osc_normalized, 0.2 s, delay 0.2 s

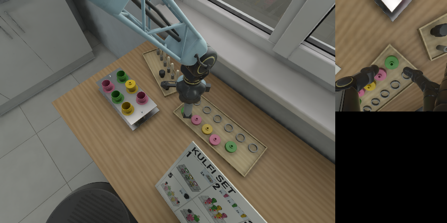R 751 -275 75, -1 0 -100, 95 32 -1, 58, tips 0 -42 176, 30 125 157, 0 40 178, -30 124 157. Base. Camera 422 -352 689, 39 20 -90, 43 -90 -2

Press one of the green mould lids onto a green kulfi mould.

[-0.001, 0.000, -0.008, 0.000, 0.000, 0.000, 0.23, 0.000, 0.000, 0.000, 0.000, 0.000, 0.000, 0.000, 0.000, 0.000, 0.000, 0.000, 0.000, 0.000, 0.000, 0.000]
